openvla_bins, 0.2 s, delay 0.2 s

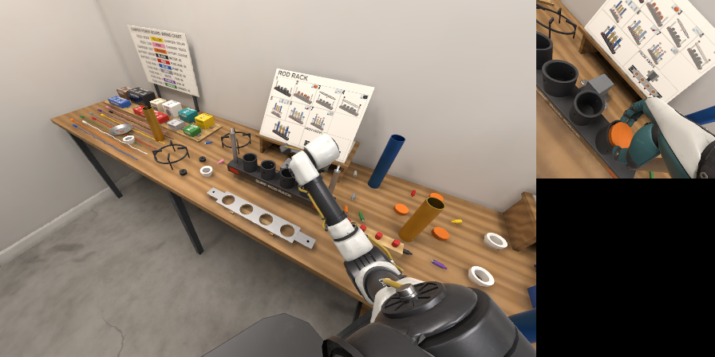R 153 -1 737, -1 72 69, 29 -66 69, 43, tips 15 16 124, 24 74 125, 6 75 125, -10 43 56, -22 42 51. Base. Head -28 42. Camera 658, 1 -72 -69

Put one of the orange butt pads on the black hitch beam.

128 128 128 128 128 128 138 128 124 128 128 132 128 128 132 128 128 128 128 128 128 128 128 128 128 128 128
